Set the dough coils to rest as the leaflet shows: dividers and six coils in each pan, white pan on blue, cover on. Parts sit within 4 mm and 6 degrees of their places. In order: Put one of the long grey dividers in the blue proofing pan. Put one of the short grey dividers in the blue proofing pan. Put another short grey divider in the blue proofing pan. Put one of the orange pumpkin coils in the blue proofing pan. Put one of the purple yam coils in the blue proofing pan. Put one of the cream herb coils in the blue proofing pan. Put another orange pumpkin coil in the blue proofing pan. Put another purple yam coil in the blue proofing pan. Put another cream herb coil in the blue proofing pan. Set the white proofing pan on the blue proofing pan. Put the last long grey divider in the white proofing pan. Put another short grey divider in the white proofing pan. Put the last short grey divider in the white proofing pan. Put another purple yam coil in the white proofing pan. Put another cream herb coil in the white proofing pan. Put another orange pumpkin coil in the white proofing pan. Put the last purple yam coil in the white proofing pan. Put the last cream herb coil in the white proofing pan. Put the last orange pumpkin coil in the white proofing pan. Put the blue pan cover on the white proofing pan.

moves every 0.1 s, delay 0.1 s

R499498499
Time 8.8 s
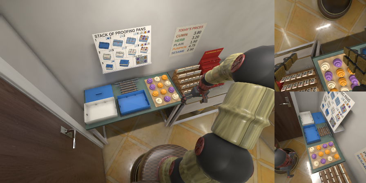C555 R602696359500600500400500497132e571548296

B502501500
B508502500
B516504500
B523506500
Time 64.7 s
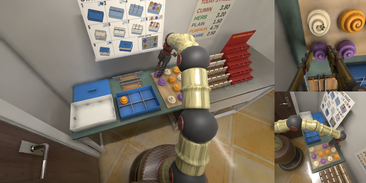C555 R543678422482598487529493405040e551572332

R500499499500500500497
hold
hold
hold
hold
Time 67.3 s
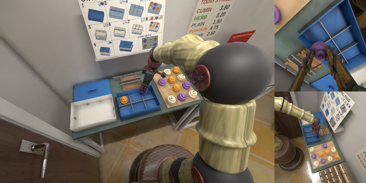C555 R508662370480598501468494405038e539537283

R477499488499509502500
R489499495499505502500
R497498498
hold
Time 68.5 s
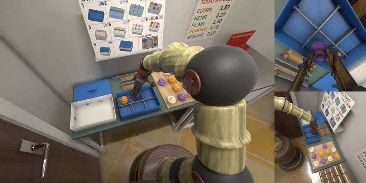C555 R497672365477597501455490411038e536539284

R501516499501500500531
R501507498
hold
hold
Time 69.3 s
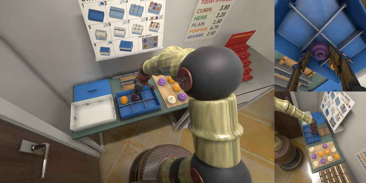C555 R497679365477597502455491411064e535542288

hold
R501496499
R501493499
R501488500
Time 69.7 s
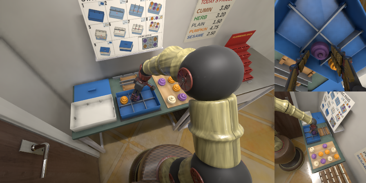C555 R497678365477597502455491411069e535542287

R501486499
R501484499
R501485499
R501490500
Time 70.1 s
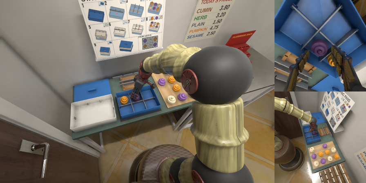C555 R497673365477597502455491411069e536540285

hold
hold
hold
hold
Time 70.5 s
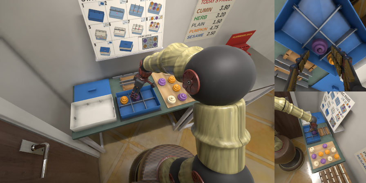C555 R497671365477597502455491411069e536539284

hold
R501498499
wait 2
R501498499500500501494
hold
R502498499500500500500
hold
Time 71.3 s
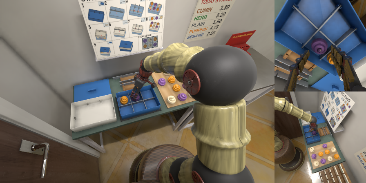C555 R497671365477597501455491411069e536539284

hold
hold
hold
hold
R500499499498500497500
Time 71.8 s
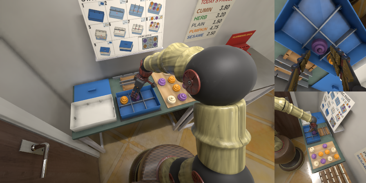C555 R497671365477597501455491411063e536539284

R499500499497500493500
R497501500496500489500
R497502500495500488500
R498506500496500490500
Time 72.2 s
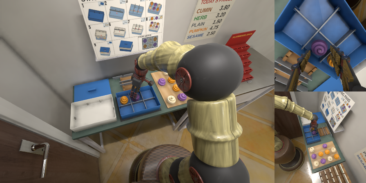C555 R496672365489599496454491411063e533540287

R500512499498500494500
R501514499
R501512499
R501506499500500500500
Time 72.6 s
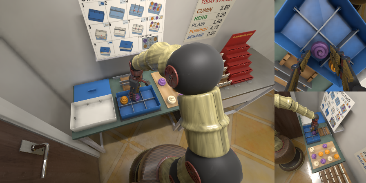C555 R496677365496600493454492412063e529543292

R501501499
hold
R501498499500500500473
hold
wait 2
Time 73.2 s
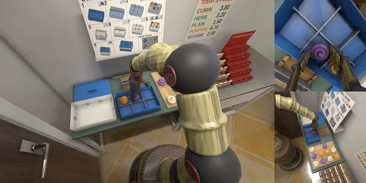C555 R496679365497600493454492412063e528544293

hold
hold
hold
hold
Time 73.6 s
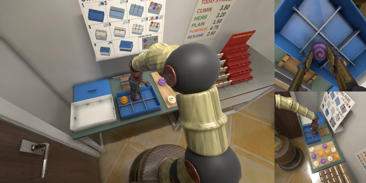C555 R496679365497600493454492412039e528544293

R501499499
hold
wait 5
R502497499
R503495499
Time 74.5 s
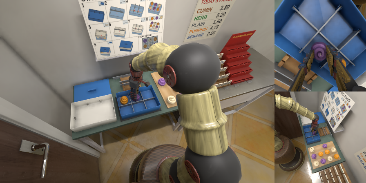C555 R496679365497600493454492412037e528544293

R503496500
hold
R501498499
hold
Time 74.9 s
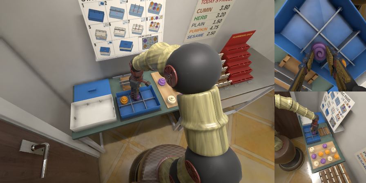C555 R497678365496600493454492412037e529544293

hold
hold
hold
hold
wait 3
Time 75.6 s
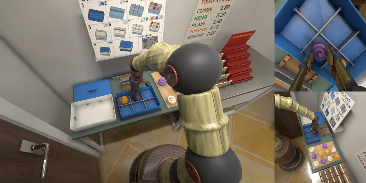C555 R497678365497600493454492412037e529544292

hold
hold
hold
hold
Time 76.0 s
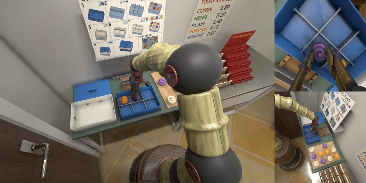C555 R497678365497600493454492412037e529544292

hold
hold
hold
hold
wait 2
